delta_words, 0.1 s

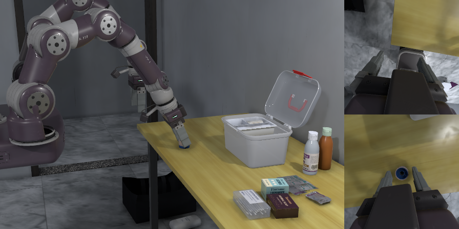R 35 508 1428, 39 92 11, 29 0 -96, 57. L -134 447 1650, 0 100 0, 31 0 -95, 94. Camera 1255, 0 28 96, 100 1 0

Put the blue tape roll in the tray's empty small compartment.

R right 1 down 3 tipaway 0
